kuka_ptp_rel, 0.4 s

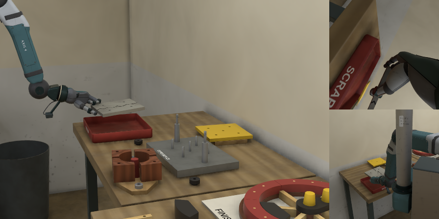R joints -59 84 82 -60 -76, 439 569 933, 88 32 -36, -33 94 2, 51, tips 18 1 125, 16 92 126, 6 43 71. Torso joints 875. Base. Camera 1750 -550 1361, -64 73 -24, 75 66 0

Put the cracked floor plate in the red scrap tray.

PTP_REL {A1 0.07, A2 5.32, A3 -6.77, A4 4.99, A5 1.88}
GRIP(49.1)
